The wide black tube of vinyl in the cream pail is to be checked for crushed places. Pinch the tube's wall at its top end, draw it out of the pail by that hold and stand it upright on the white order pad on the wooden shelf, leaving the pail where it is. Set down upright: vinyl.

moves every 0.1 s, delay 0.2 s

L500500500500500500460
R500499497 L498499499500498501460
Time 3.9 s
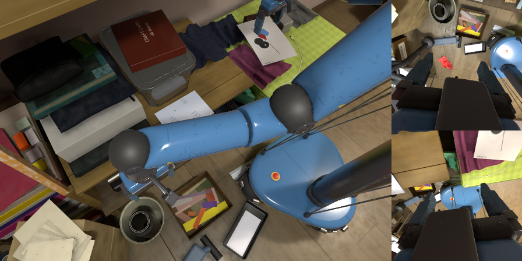C564 R572665445500600500581500558094e642602408 L472655286500600500581500558094e549600309

R500497492 L496499499501495503460
R499495485 L493498498501490505500
R499493479 L491498496501486506460
R500493476 L489498496501485507464
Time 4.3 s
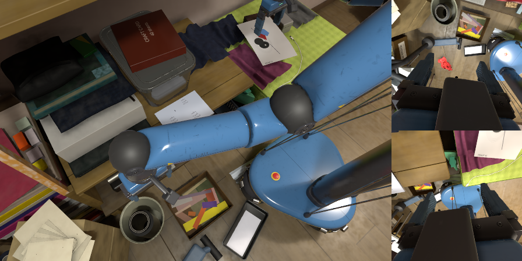C564 R572664443500600500581500558094e643602407 L471655285497600500578502563083e549600309

R499492476 L489499496502484508500
R499492476 L489498496502484508500
R499493476 L489498496501484508500
R498493476 L489498496501484508500
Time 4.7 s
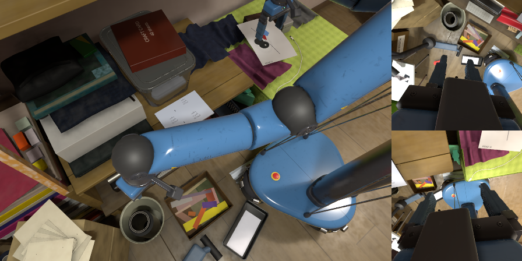C564 R571660431500600500581500558094e645605401 L465655283484599500557509581040e550601308

R499492477 L489498496501485508500
R499492477 L488498495501485508500
R499493476 L489498495502484508500
R499493476 L489497495502484508500
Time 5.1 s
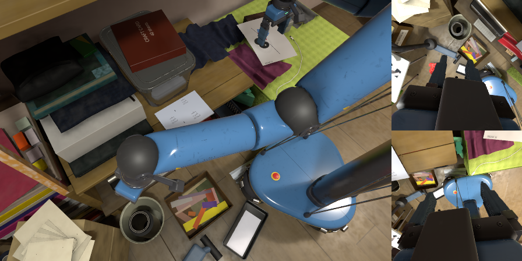C564 R571657421500600500581500558094e647606397 L460654281473596497535513593040e552602309

R499492476 L489497495501484508500
R499492476 L489498495501484508500
R498493477 L489498495501484508500
R498493477 L489497495501485508500
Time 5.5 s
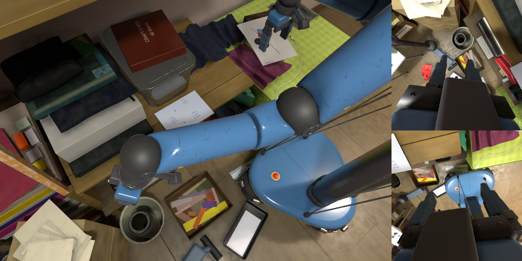C564 R570654410500600500581500558094e648607393 L455653279463592491509513599040e553602309

R499492476 L490497495501485508500
R499492476 L490498495502484508500
R499492476 L489498495502484508500
R499492476 L489497495501484508500
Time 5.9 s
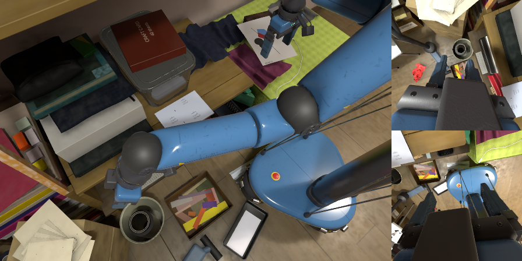C564 R569650399500600500581500558094e647607390 L450652277455588483483510598040e553603310

R498493477 L490497494501484507500
R498493477 L490497494501485508500
R499492476 L490497495501485508500
R499493479 L492498496501486506500
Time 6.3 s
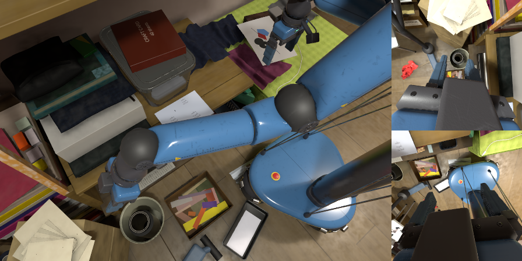C564 R569647390500600500581500558094e647607388 L446651274451583474461506592040e552602311

R500495485 L494498496501490505500
R500497491 L497499498500494504500
hold
L500499500
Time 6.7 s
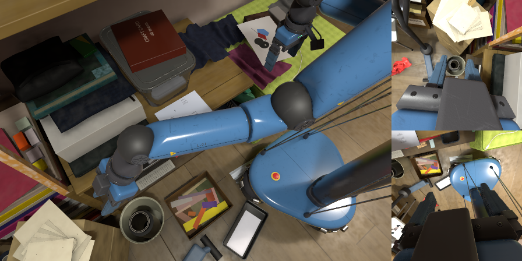C564 R568645382500600500581500558094e646606385 L443650273449579466444500583040e550602312

hold
hold
R500501500 L500501500
R501504499e501505500 L500504500e499504500
R501509500e501510500 L500508500e499509500
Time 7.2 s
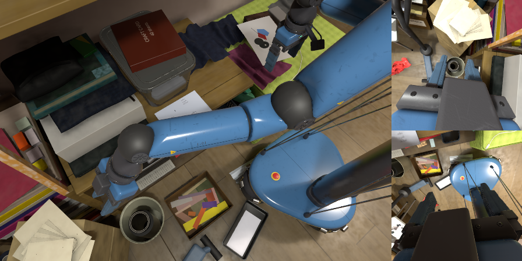C564 R568645382500600500581500558094e646606385 L443650273448578465444500583040e550602312

R500513500e500514500 L500512500e500513500
R500516500e500517500 L500515500e500517500
R500519500e500520500 L500520500e500519500
R500523500e501521500 L500524500e500520500
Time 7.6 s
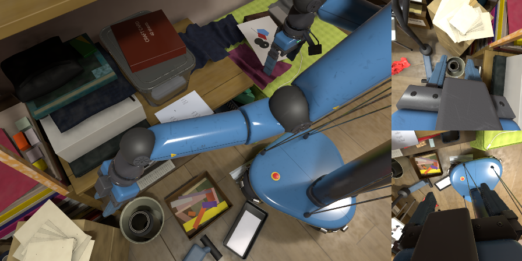C564 R569651381500600500581500558094e646612385 L442656273448578465444500583040e550607312

R500525500e501521500 L500525500e499520500
R500523500e501521500 L501523500e500520500
R500520500e501520500 L501520500e500520500
R500519500e501520500 L500519500e500519500
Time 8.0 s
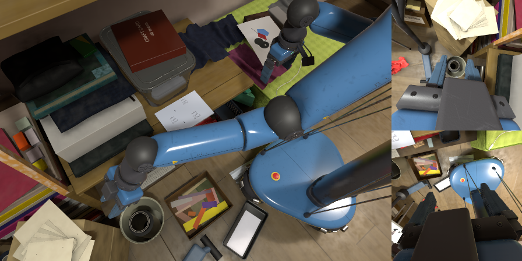C564 R569660381500600500581500558094e646619385 L442666273449579465444500583040e550614312

R500518500e500520500 L500518500e499519500
R500519500e500520500 L500518500e499519500
R500519500e500520500 L500518500e500519500
R500518500e500520500 L500518500e500519500
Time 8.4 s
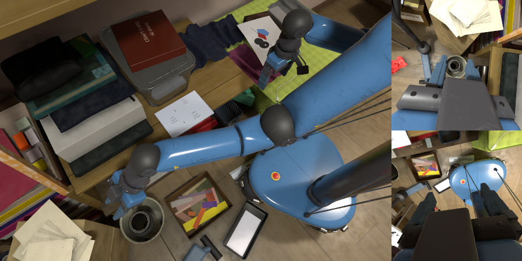C564 R568670381500600500581500558094e646630385 L443675273448578465444500583040e550625312

R500519500e500520500 L500519500e500519500
R500520500e501520500 L500519500e500520500
R501519500e501520500 L500519500e500520500
R501519500e501520500 L500520500e500520500
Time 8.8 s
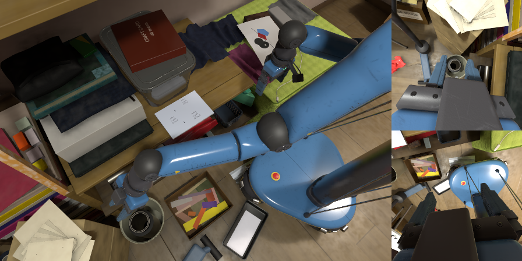C564 R568679381500600500581500558094e646639385 L442684273448578465444500583040e550634312

R500519500e500520500 L501519500e500520500
R500520500e500520500 L501520500e500520500
R500520500e500520500 L500519500e499519500
R500519500e500520500 L500518500e499519500
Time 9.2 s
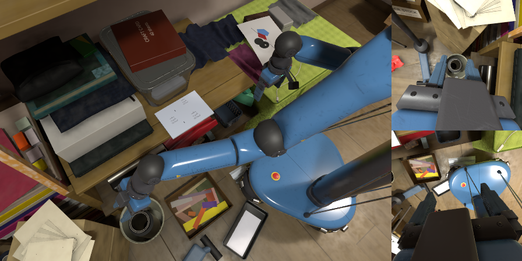C564 R568688381500600500581500558094e646648385 L443693273448578465444500583040e550643312

R500518500e500520500 L500518500e499519500
R500519500e500520500 L500520500e500519500
R500520500e500520500 L500520500e499520500
R500519500e500520500 L500519500e500520500
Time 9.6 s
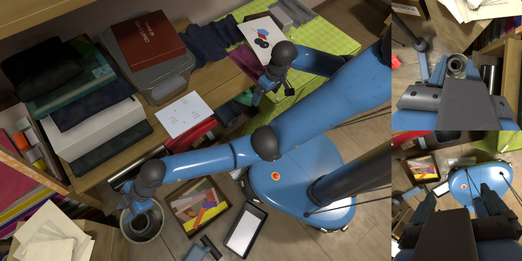C564 R568695381500600500581500558094e646654385 L443701273448578465444500583040e550649312

R500519500e500520500 L500519500e500520500
R500519500e500520500 L501519500e500520500
R501520500e501520500 L501519500e500520500
R500520500e501520500 L500519500e499519500
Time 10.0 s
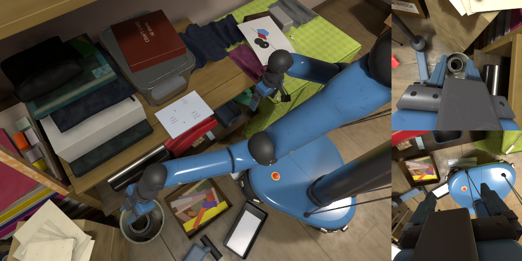C564 R568704381500600500581500558094e646663385 L442710273448578465444500583040e550658312

R500519500e500520500 L500519500e499519500
R500516500e500520500 L500517501e500520500
R500513500e499520500 L500513501e500520500
R500509500e499514500 L500509500e499514500
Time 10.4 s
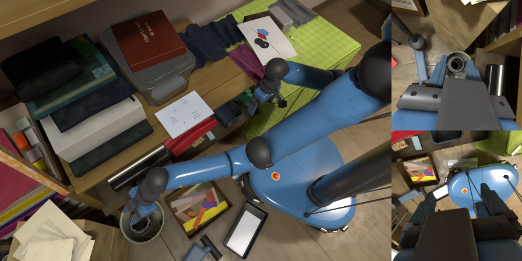C564 R568714381500600500581500558094e646674385 L442719273448578465444500583040e550669312

Le499506500
R500501500
hold
L501501500
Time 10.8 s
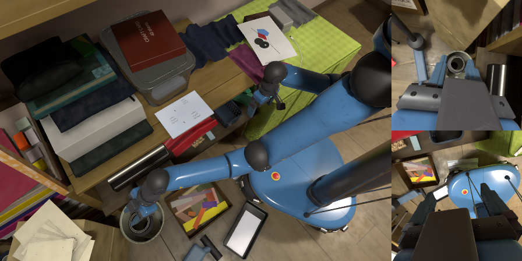C564 R568716381500600500581500558094e646678385 L442721273448578465444500583040e550673312

hold
hold
R501501500 L500501500
R501504500e501504500 L500504500e499503500
R500508500e500509500 L500508500e499508500
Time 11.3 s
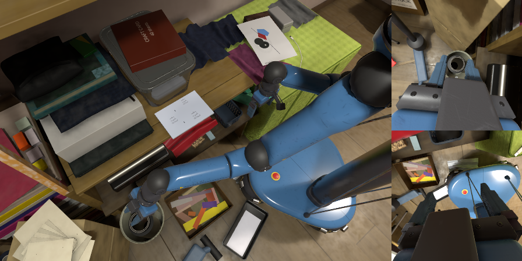C564 R568716381500600500581500558094e646678385 L443722273448578465444500583040e551673312

R500513500e500513500 L500512500e499513500
R500516500e500517500 L500516500e499516500
R500519500e500519500 L500519500e499519500
R500523500e501521500 L500523500e499520500
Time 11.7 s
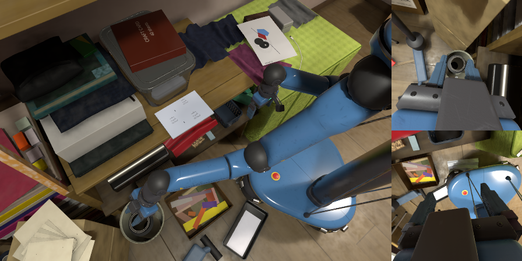C564 R569720381500600500581500558094e646681385 L443725273448578465444500583040e550676312

R500525500e501521500 L500525500e499520500
R500524500e501521500 L500523500e499520500
R500520500e501520500 L500520500e500520500
R500519500e501520500 L500519500e500520500
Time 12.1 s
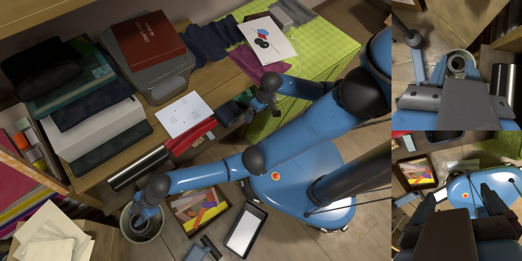C564 R569731381500600500581500558094e646692385 L443737273449579465444500583040e550687312

R500519500e500520500 L501520500e500520500
R500519500e500520500 L501519500e500520500
R500520500e500520500 L500519500e499520500
R500519500e500520500 L500519500e499519500
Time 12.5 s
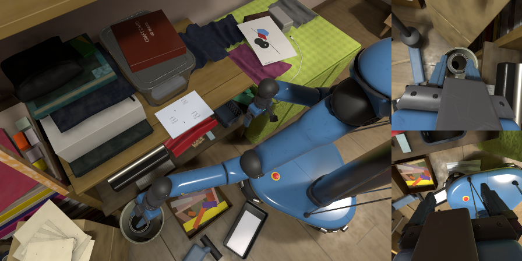C564 R569740381500600500581500558094e646701385 L443746273449578465444500583040e550696312

R500518500e500520500 L500518500e499519500
R500519500e500520500 L500519500e499519500
R500520500e500520500 L500519500e499519500
R500519500e500520500 L500519500e500519500
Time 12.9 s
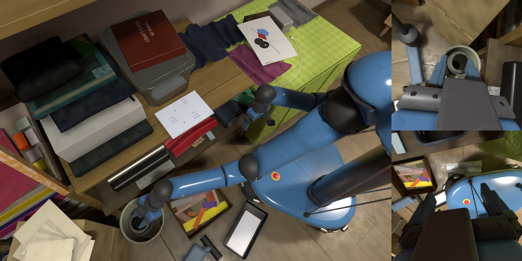C564 R568749381500600500581500558094e646710385 L443754273448578465444500583040e550705312

R500520500e501520500 L500520500e500520500
R500519500e501520500 L500520500e500520500
R501520500e501520500 L500520500e499520500
R500519500e500520500 L500518500e500520500
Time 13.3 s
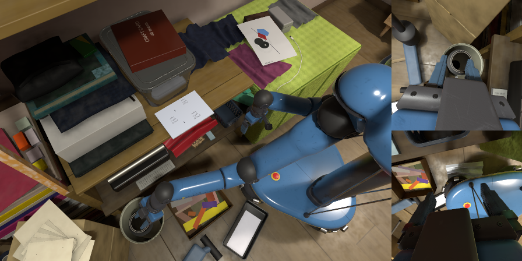C564 R568757381500600500581500558094e646717385 L442762273448578465444500583040e550712312

R500519500e500520500 L500519500e500520500
R500520500e500520500 L501520500e500520500
R500520500e501520500 L501520500e500520500
R500519500e500520500 L500518500e499519500
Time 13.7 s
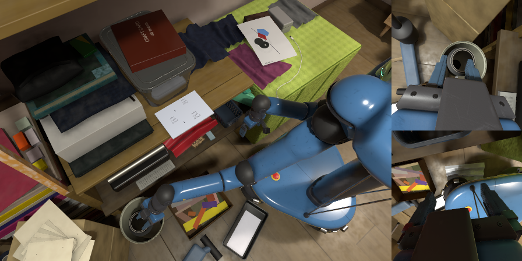C564 R568766381500600500581500558094e646726385 L442771273448578465444500583040e550721312

R500519500e500520500 L500519500e499519500
R500519500e500520500 L500519500e499519500
R500518500e500520500 L500519500e499519500
R500519500e500520500 L500518500e499519500
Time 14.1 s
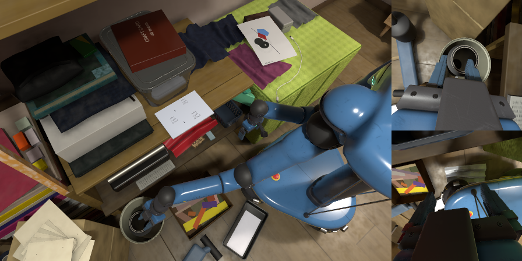C564 R568775381500600500581500558094e646734385 L443780273448578465444500583040e550730312

R500519500e500520500 L500519500e500519500
R500517500e500520500 L500517500e500520500
R500513500e499520500 L500513500e500520500
R500509500e499514500 L500509500e500514500
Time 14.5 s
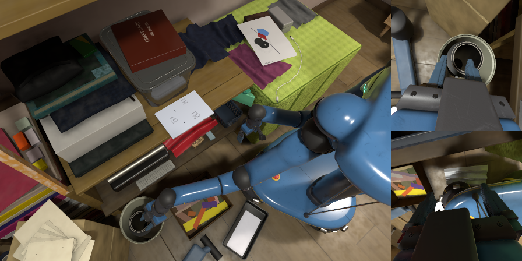C564 R568784381500600500581500558094e646745385 L443790273448578465444500583040e550741312

R501505500e500507500 L501505501e500506500
R500502500
L500501500
hold
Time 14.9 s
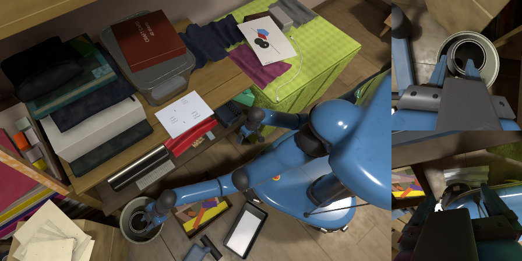C564 R569787382500600500581500558094e646749385 L443793273448578465444500583040e550745312

hold
hold
L498504497
L496510494
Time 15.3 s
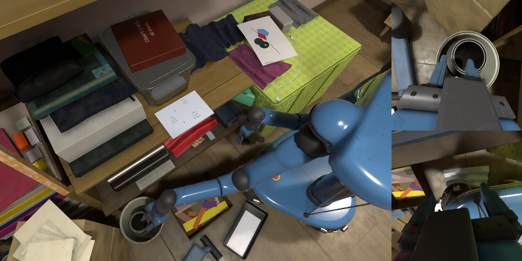C564 R568788382500600500581500558094e646749385 L442793273448578465444500583040e550744312

L494516492501500499500
L491520491
L489521491500499500500
L490521492
